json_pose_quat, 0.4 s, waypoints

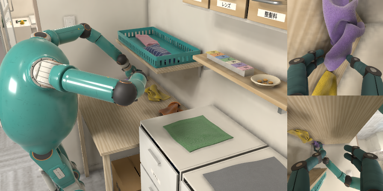R 398 -45 204, 1 81 -58, -100 1 0, 45, tips 0 -32 146, 12 30 147, -12 30 147. L 641 397 39, 55 14 -82, 76 32 56, 56, tips 0 37 145, 12 -36 146, -12 -36 146. Base. Camera -68 -1414 868, 34 83 -43, 92 -39 -3
{"right": {"position": [0.398, -0.045, 0.204], "rotation": [0.323, -0.625, 0.633, 0.323], "gripper": 0.045, "thumb": [0.000, -0.032, 0.146], "index": [0.012, 0.030, 0.147], "middle": [-0.012, 0.030, 0.147]}, "left": {"position": [0.641, 0.397, 0.039], "rotation": [0.195, 0.540, 0.788, 0.224], "gripper": 0.056, "thumb": [0.000, 0.037, 0.145], "index": [0.012, -0.036, 0.146], "middle": [-0.012, -0.036, 0.146]}, "base": [0.000, 0.000, 0.000]}

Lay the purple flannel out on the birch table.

{"right": {"position": [0.398, -0.044, 0.203], "thumb": [0.000, -0.031, 0.146], "index": [0.012, 0.031, 0.147], "middle": [-0.012, 0.031, 0.147]}, "left": {"position": [0.641, 0.397, 0.037], "rotation": [0.197, 0.543, 0.785, 0.223], "gripper": 0.033, "thumb": [0.000, 0.021, 0.142], "index": [0.012, -0.023, 0.144], "middle": [-0.012, -0.023, 0.144]}}
